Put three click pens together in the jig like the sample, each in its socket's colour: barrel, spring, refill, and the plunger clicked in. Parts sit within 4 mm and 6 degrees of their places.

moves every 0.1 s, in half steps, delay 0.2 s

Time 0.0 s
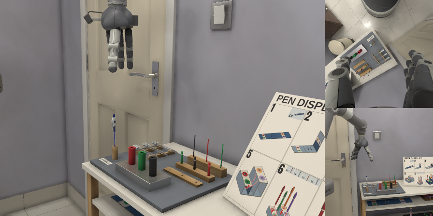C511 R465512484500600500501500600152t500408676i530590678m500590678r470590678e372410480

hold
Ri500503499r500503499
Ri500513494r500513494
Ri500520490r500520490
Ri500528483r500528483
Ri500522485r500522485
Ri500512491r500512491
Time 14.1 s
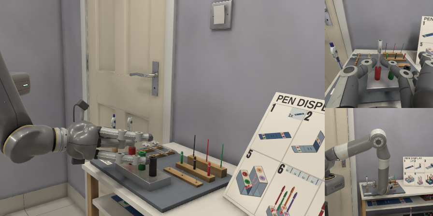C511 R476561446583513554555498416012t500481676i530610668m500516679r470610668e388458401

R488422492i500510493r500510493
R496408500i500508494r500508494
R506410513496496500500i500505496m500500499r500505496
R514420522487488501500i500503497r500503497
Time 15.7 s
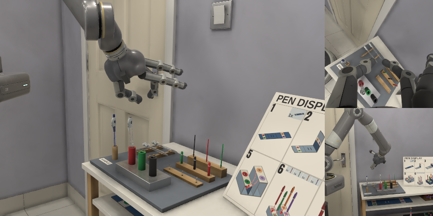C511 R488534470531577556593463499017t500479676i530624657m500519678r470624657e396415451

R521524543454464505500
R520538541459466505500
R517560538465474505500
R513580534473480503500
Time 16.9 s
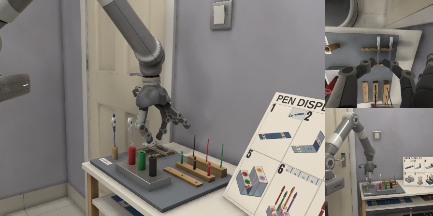C511 R495573487507600506578491562017t500479676i530624657m500519678r470624657e425431479

hold
hold
hold
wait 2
R500512500
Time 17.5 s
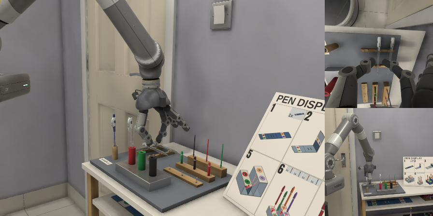C511 R495574487507600506578491562017t500479676i530624657m500519678r470624657e425431480

R500524500
R500528500
R501524502
R501520502
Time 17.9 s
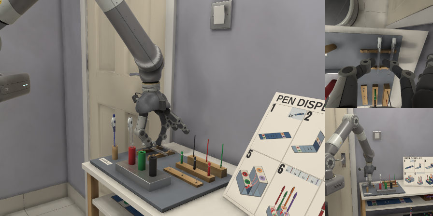C511 R495578487507600506578491562017t500479676i530624657m500519678r470624657e427434480

R501518502
R500512500
hold
hold
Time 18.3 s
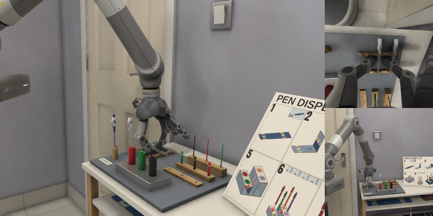C511 R496582488507600506578491562017t500479676i530624657m500519678r470624657e429436480

Rt500503499m500498500
Rt500506500m500496500
Rt500505500
Rt500505500m500496500
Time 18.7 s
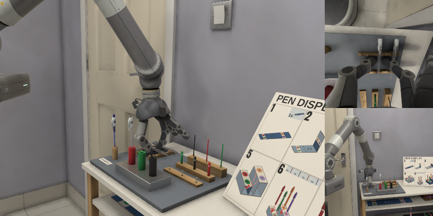C511 R495582488507600506578491562013t500481676i530624657m500518678r470624657e429436480

Rt500505500m500496500
Rt500505500m500496500
Rt500501499m500498499
Rt500503498i500496504m500494497r500496504
Rt500504498i500493506m500493497r500493506
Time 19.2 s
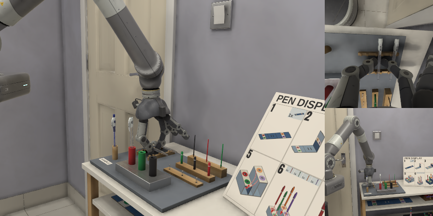C511 R495582488507600506578491562006t500485676i530624657m500515678r470624657e429436480

Rt500505498i500493506m500493497r500493506
Ri500492506m500493498r500492506
Ri500492506r500492506
Ri500492506r500492506
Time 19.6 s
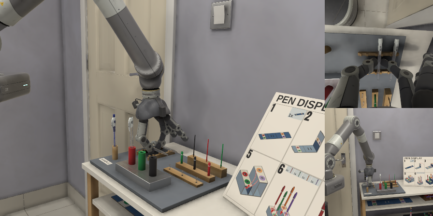C511 R495582488507600506578491562005t500485676i530617663m500514677r470617663e429436480

R500498500i500492505r500492505
R500482500
R500462500i500496503r500496503
R501442497506504499500i500495503r500495503
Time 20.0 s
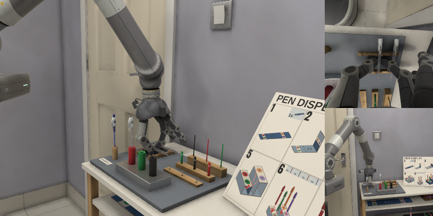C511 R496580488507600506578491562005t500485676i530607670m500514678r470607670e428435480

R500430491516512497500
R500414485527520497500i500499500r500499500
R500398480536524497500i500499500r500499500
R500392476542528497500
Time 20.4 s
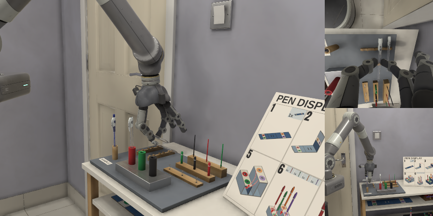C511 R496565486510598516583483554005t500485676i530603673m500514678r470603673e420427472

R499396468547530497500i500497501r500497501
R494410457549532496500e442478434
R490428448552534494500e449488435
R486450445555536495500
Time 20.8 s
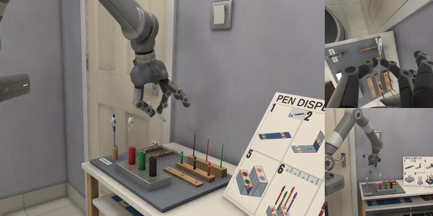C511 R495543480520588543591467526005t500485676i530601673m500514678r470601673e406419457

R484468444555536495500
R483480442555536495500
R482486440555536495500
R480490435554538494500
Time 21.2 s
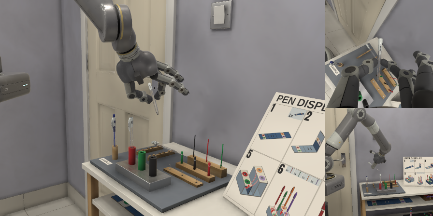C511 R492534469538565566591461487005t500485676i530600673m500514678r470600673e397421441

R478496431554538494500
R476498432556536493500
R479498433556536493500
R478500435554538494500
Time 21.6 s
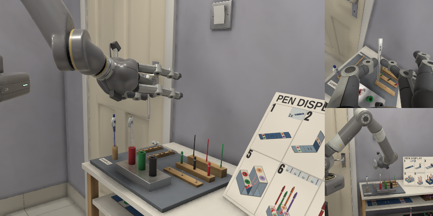C511 R488531455559535572580470448005t500485676i530600673m500514678r470600673e390429423

R479502437552536494500
R483514446546532495500
R490532457538526496500
R498554475523514497500
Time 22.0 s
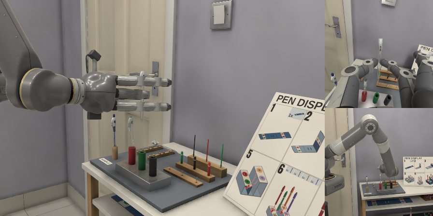C511 R485531441578507562562492422005t500485676i530600673m500514678r470600673e382441408

R505570491508504499500
R508566499
R507550501
R503528501
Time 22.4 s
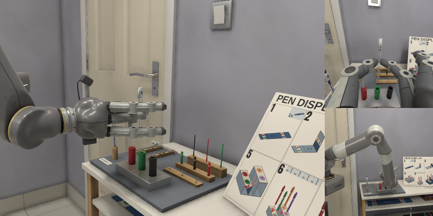C511 R485544438582499557557500418005t500485676i530600673m500514678r470600673e383457399

R501512502
hold
R500500500
hold
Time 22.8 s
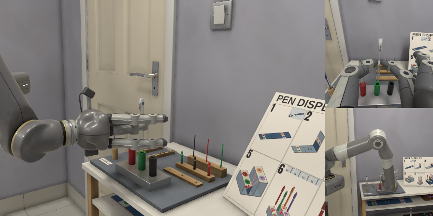C511 R486548438582499557557500418005t500485676i530600673m500514678r470600673e384461398

hold
R498512501
R499526503502502499500
R501536502
R500542500
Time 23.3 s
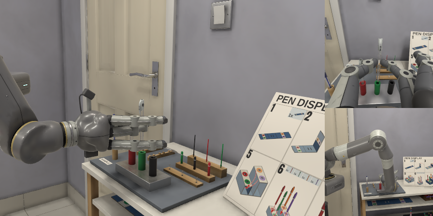C511 R486551438582499557557500418005t500485676i530600673m500514678r470600673e385463397

R498544501
R500540500
R500532500
R500524500
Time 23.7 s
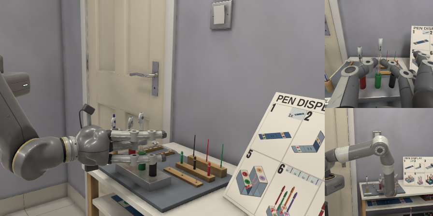C511 R486560438583499556556500417005t500485676i530600673m500514678r470600673e386472395

R498514501
R500504500
hold
hold
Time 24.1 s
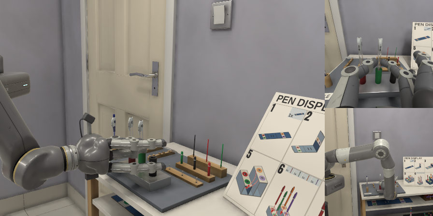C511 R486564438583499556556500417005t500485676i530600673m500514678r470600673e387475394

Rt500504499m500495498
R497498499t500501499m500498499
Rt500499500m500501500
R497496497t500498500m500502500
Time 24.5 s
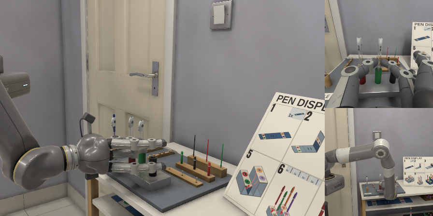C511 R486563438583499556556500417005t500485676i530600673m500514678r470600673e387475394

R488486492t500497500m500503500
R478474486t500496500m500504500
R476456485t500496500i500504498m500503500r500504498
R481440487499498498500i500513492r500513492
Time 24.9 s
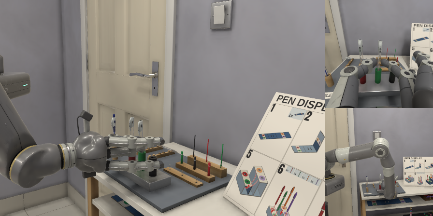C511 R483560436583499556556500417011t500482676i530600673m500517678r470600673e384471394

R489420494t500498500i500518488r500518488
R498406501i500517488r500517488
R506408515494494501500t500499500i500512491r500512491
R513424529483488501500
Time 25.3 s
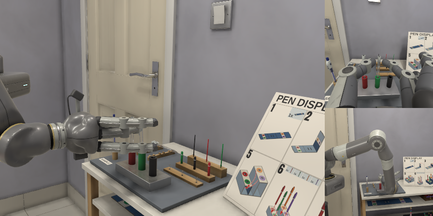C511 R480544434582499557557499418016t500480676i530617663m500519678r470617663e379456398

R520452541469478503500i500504497r500504497
R524476550456468504500
R529492560450464505500
R530498563450464505500
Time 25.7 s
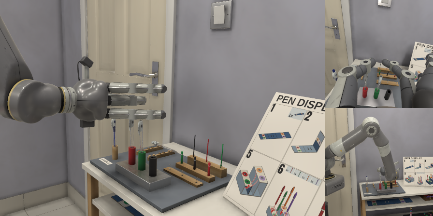C511 R484533443572515567569483430016t500479676i530624657m500519678r470624657e384438411

R531498565450466505500
R531498565450466505500
R532498567448466506500
R531500570449466507500
